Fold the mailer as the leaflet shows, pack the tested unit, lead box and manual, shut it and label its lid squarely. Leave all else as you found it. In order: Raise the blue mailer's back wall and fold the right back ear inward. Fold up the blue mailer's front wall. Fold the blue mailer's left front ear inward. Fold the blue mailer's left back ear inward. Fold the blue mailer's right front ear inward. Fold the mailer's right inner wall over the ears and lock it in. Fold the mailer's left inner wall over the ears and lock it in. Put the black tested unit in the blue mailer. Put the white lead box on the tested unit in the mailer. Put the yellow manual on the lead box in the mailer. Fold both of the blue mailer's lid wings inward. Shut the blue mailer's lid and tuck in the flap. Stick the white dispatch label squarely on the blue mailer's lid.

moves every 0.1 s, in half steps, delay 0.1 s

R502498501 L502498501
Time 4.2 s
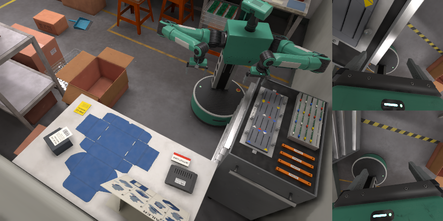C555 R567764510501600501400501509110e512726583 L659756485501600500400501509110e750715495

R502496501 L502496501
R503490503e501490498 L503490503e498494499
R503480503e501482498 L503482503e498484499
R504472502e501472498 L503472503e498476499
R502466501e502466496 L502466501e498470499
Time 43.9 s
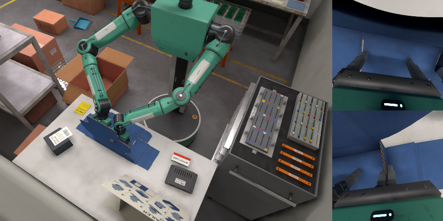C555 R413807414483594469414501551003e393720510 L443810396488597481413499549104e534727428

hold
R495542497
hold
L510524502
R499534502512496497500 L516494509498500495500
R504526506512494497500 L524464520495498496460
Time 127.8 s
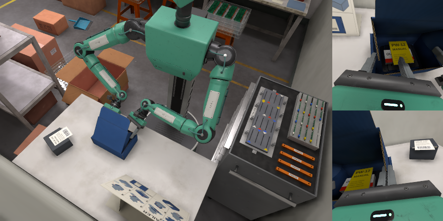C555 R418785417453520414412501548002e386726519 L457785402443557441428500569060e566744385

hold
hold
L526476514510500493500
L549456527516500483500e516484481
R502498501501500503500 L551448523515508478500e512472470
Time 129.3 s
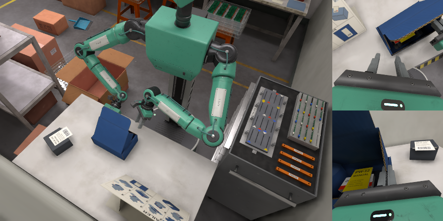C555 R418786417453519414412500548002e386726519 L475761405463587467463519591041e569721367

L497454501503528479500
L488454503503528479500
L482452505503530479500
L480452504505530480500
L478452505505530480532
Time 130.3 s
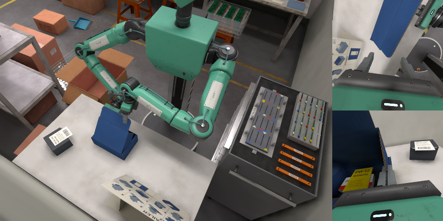C555 R418786417453519414412500548002e386726519 L460741404487598486527517595073e549698364

L410520480499528488500e424486535
L434528496500522491500
L465536513501516494500
L495544526502508496500
L513544530500502500500
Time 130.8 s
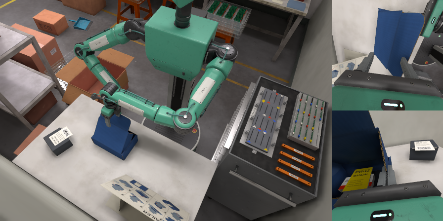C555 R418786417453519414412500548002e386727519 L443748403494599489547512587072e533695372

L518550528497500501500
L513556519497500503500
L506560507
L501562494
L495558482500500500500
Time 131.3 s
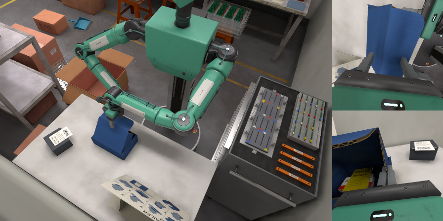C555 R418786417453519414412500548002e386727518 L445762407494599488548513587073e533703374

L490552473500500500484
L492540479497498503500
L498528490490498507500
L502520496491500505497
L502518496
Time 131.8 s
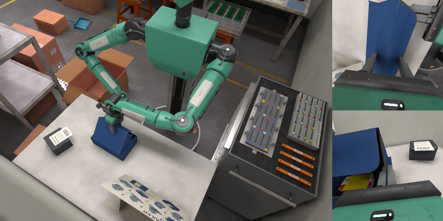C555 R417786417452518414413499549002e386727518 L443771404492598484547518586057e533708376

hold
hold
hold
hold
R504496502501498498518
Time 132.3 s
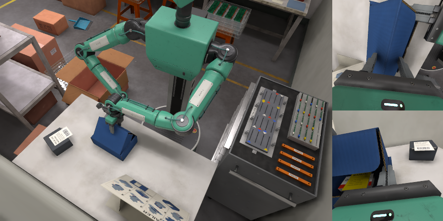C555 R417786417452518414413499549002e386727518 L443771403492598484547518586056e533708376

hold
hold
hold
R505498504
R519492531
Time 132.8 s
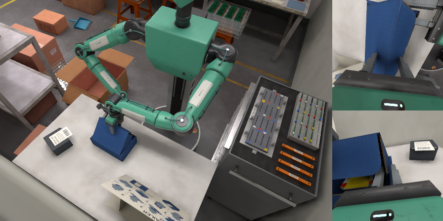C555 R418786417453519414412500548020e386727519 L443773403492598484548518586057e533708376

R530486560
R513478572503498497500
R488474569510498493500
R468472565513498491500
R462472559514496489500
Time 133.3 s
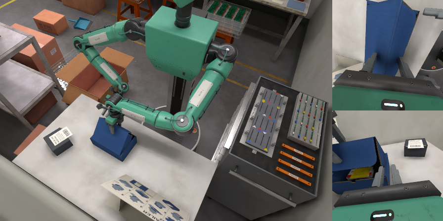C555 R419781433455525414412501547020e384720528 L443773403492598484548518586057e533708376

R474480537
hold
hold
R501498498
L504504500499498502500
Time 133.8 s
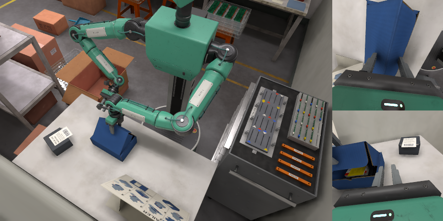C555 R414778439457531415411502545020e381707535 L443773403492598484548518586057e533708376

R502498501 L505510498490500507500
L506516496482502511490e503498497
L507522499475504515490
L508522502474502514490
L508526506474500514500
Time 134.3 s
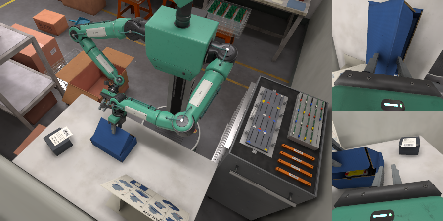C555 R414778439457531415411502545020e381707535 L443776403483594471547534582049e534708376

L507522508479500512500
hold
L504504502497500501500
L503500499500500500503
hold
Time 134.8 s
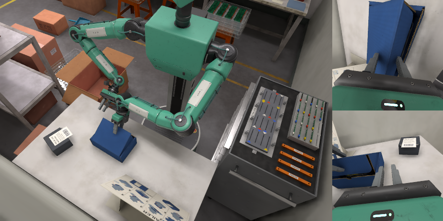C555 R414778439457531415411502545020e381707535 L444780404477589460544546577049e533710377

L502498501
hold
hold
hold
hold
L502502501497500503497
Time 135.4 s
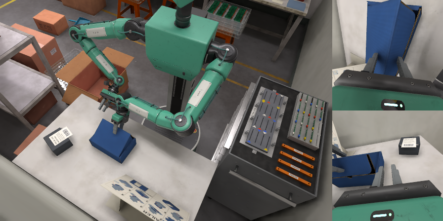C555 R414778439457531415411502545020e381707535 L444780404477589460544546577052e533710377

R504498502 L502506501494500504500
L505518504486500507500
L506524507482500509500
L507520510497500501500
L507512510518500489506
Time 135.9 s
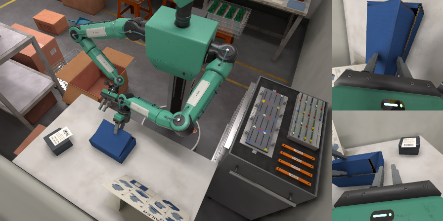C555 R414778439457531415411502545020e381707535 L444783405473584453542555573051e532712378

L508508510530500483500
L508508510534500483500
L508510510534500483500
L508512510533500482507
L509520513533500480500e497510507
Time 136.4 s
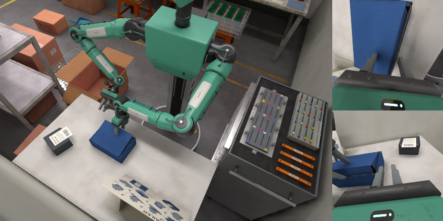C555 R414778439457531415411502545020e381707535 L446786408486596477548527583063e534714378

L509526513533500482500
L508526510523500489500
L506524505512500492500
L505516503
hold
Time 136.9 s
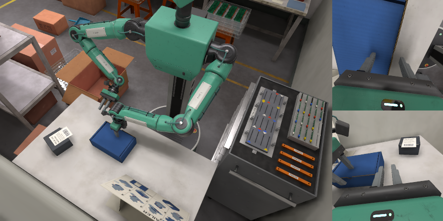C555 R414778439457531415411502545020e381707535 L447791410498600496550504586064e534718380

hold
hold
R502498501
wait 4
R501478503505496513512 L504478502
R500460500511492529500 L504452502503496499500
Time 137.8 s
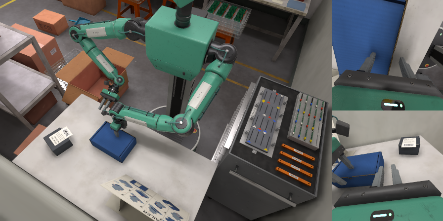C555 R414778439457531415411502545020e381707535 L447791410497600496550505586064e534718380

R496454498513490535500 L500454491502484501500
R494462495513490535500 L500478480502470501466
R484480491511488534500 L500490476502462501500
R476494485511488534500 L498494475499462502500
R469504481513490535500 L498494475499462502500
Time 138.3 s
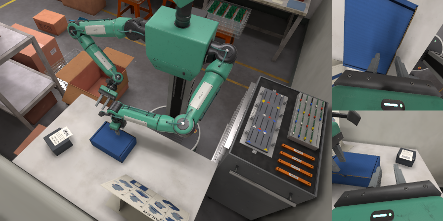C555 R412769438457527414411472536032e379702536 L447784406498600497533503594031e535716378

R465510480513490535500 L498492475499462502500e501498498
R466512478512490532500 L498492475501462503500e501498498
R464512477511490534500 L498492475501462503500
R464512477513490535500 L498494475499462502500
R464512479513490535500 L498494475499462502500
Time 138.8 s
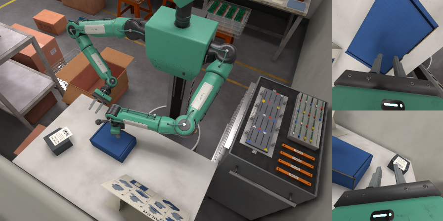C555 R403772432457524413420445524032e379701535 L445783400498600497501503600030e536717378

R464512479514490533500 L499492478501464503500
R464512477514488533500 L499492478501462503500
R466512478513488535500 L500494476499462502500
R466512478511490534500 L498494475499462502500
R466514478511490534500e498508481 L498492475499462502500
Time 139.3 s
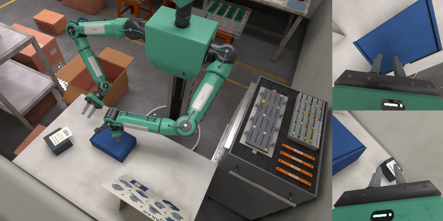C555 R392776425460521411442419507032e378702533 L444781393498600496463503593030e537718378

R466518478513490535500e496506476 L498492475501462503500
R461526475514490533500e499514478 L498492475501464503500
R453538472514490533500e502524477 L498494475499464502500
R448550469513490535500e504536467 L497492477499462502500
R450554470512490532500e504536462 L499494478501462503500
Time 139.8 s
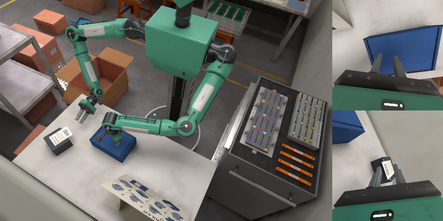C555 R381783418462519410470405492032e378705528 L443780386498600496434502575030e537719379

R470536479507494519500 L500494476501462503500
L500494476499464502500
R504498502502500501500 L501494487499478502500
R505496504
R501496503500500500500
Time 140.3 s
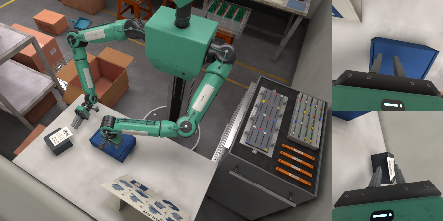C555 R374791414464519409485402486032e379710523 L442779380497600495414500551030e537719379

L502498501
R501498498
R492498488
R480496477
R473496472
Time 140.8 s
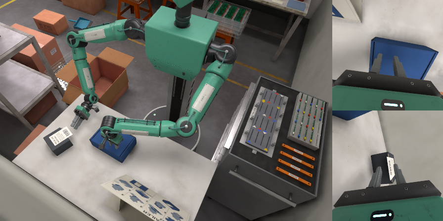C555 R373791413464519409485402486032e379710522 L442779380497600495414500551030e537719379

R475496473
R485496484
hold
R502498501
R502498501500500500468
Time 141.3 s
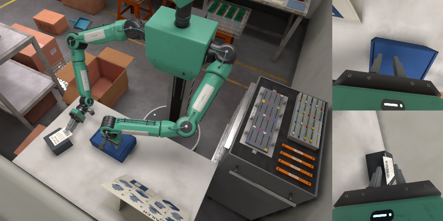C555 R368791408464519409485402486032e379711520 L442779380497600495414500551030e537719379

hold
hold
hold
R504496502
R510492507
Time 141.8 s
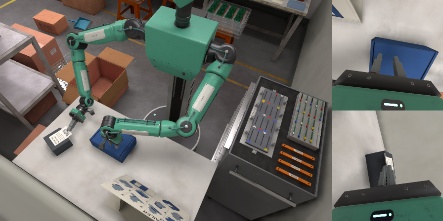C555 R367791408464519409485402486000e379711520 L442779380497600495414500551030e537719379

R516488514
R521484521
R525482522
R532478526
R535472529
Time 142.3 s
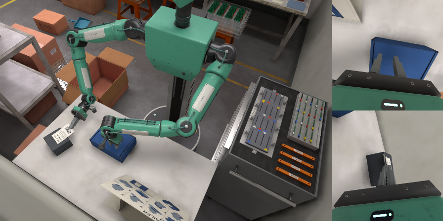C555 R371789411464519409485402486000e378709523 L442779380497600495414500551030e537719379

R534464531
R534456531
R531438528
R527428523
R516450514
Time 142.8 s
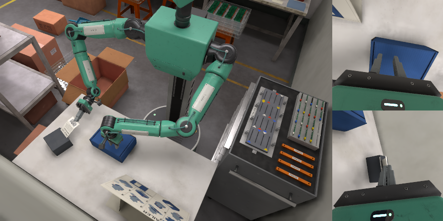C555 R380778419464519409485402485000e378701531 L442779380497600495414500551030e537719379

R507480503
hold
hold
hold
hold
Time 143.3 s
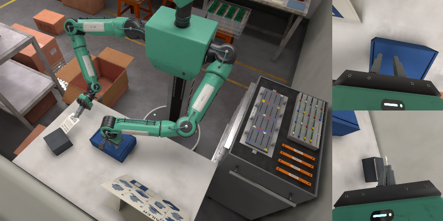C555 R381772420464519409485402485000e377697534 L442779380497600495414500551030e537719379

R546496491497494501500
R592496477498488499500e498524475
R613496471500484500500
R613494471499482502500
R612496472500482500500
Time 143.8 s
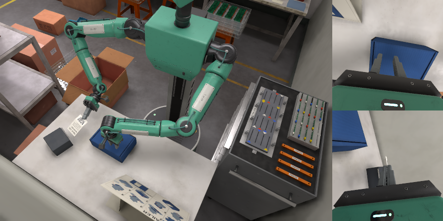C555 R396771416471519406486402485000e377701530 L442779380497600495414500551030e537719379

R610494472500484500500
R610496472500484500500e506542459
R609498473500482500500e508542453
R604502475499484502500e510544454
R591512478500486500500
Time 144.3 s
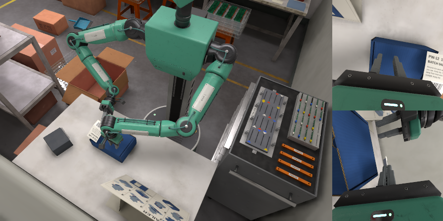C555 R422771410484519403488402483000e379712520 L442779380497600495414500551030e537719379

R559536487500490500500
R525556498
R510556507
R507546510 L496500505e490492502
R507536510 L469508519
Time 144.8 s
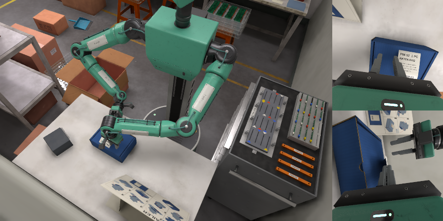C555 R438781406492518402490402483000e383723513 L442779380497600495414500551030e537719379

R507530510 L441516537500498500500
R504516506 L428522546
L435524541
L462526524
L487526509
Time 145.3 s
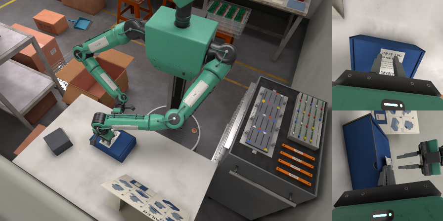C555 R439788408492518402490402483000e385727513 L428784388498600496413500550030e522718390

L500526500
L502526501
L504516502
hold
L504504502
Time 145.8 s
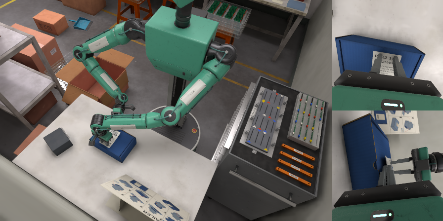C555 R439788408492518402490402482000e385726513 L426790389497600495413500550029e520720394

hold
R502498501500500500510
R504494502500500500509
R506490505
R518484524
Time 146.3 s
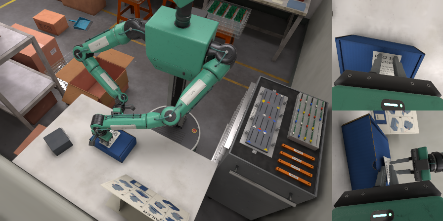C555 R439787407492518402490402483008e385726513 L426790389497600495413500550030e520721394

R528484544e497492516
R535492558505500498500e498494519
R534506560510500493500e500496520
R524536540516500490500
R508560510521500488500
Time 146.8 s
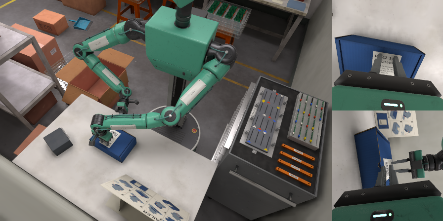C555 R446786419493522403487403479008e385725517 L426790389497600495413500550030e520721394

R496558485520500490500
R488538474514500493500 L503502503
R491516482508500497500 L504504511
R496504494 L508504521
R500500500 L516504536e509508495
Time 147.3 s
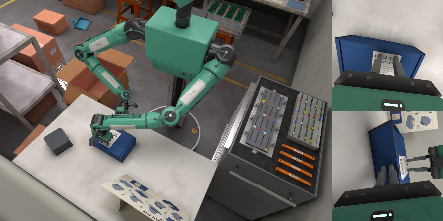C555 R445797417495536407480408466009e386727515 L426790389497600495413500550029e520721394

L525506547e517512492
L530506549
L533506553
L532506550
L531506552
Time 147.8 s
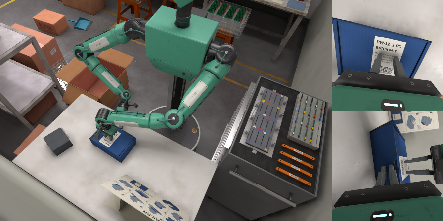C555 R445797417495536407480408465008e386727515 L431790399496600495413499550030e525724392

L532506550
L530506549
L522506532
hold
L506504507
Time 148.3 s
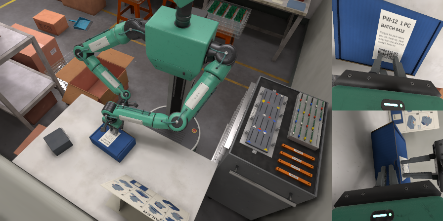C555 R445797417495537407480409465008e386727515 L437791410496600495413499550030e529728391

hold
R499496497500500500540 L505500504
R505488509500500500540 L505478504e494486493
R507472523500502500540 L511452501501502498540e499476482
R499460546503502497532 L526434486
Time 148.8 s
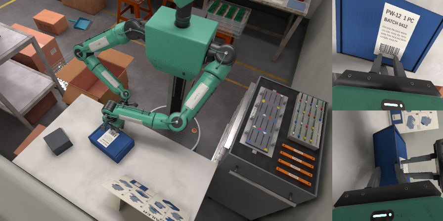C555 R445796418495537407480409465047e385726516 L437788410497600495413500550031e529728391

R482448558509500495500 L547434475500500500500
R474442561511500494500 L563436468
R475444554511500494500 L573438461
R484464535506500496500 L577440458e564478448
L571444460
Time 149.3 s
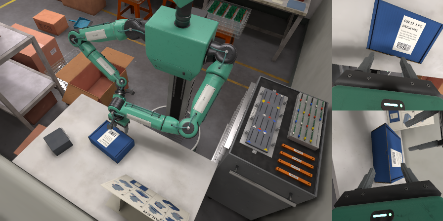C555 R440783433497545411475413457070e380710528 L451771402497600495413500550070e540723379

L545464474
L517486492
hold
hold
hold
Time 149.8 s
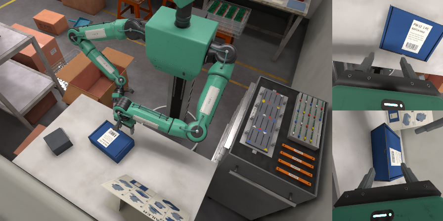C555 R440782433497545411475413457070e379708530 L459765398497600495414500550070e549720373

hold
L505498498
R504500500
L503500499
L502500501
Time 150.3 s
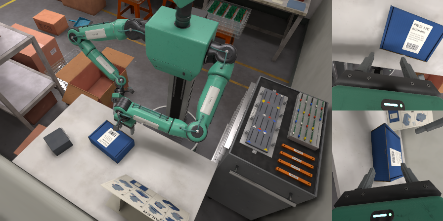C555 R440783433497545411475413457070e379708530 L459765398497600495414500550070e549720373

hold
hold
hold
hold
hold
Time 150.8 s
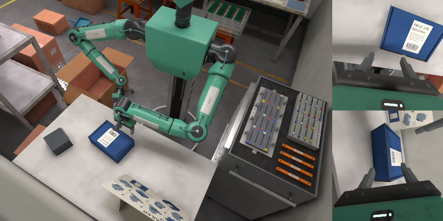C555 R440783433497545411475413457070e379708529 L459765398497600495414500550070e549720373

hold
hold
hold
hold
hold
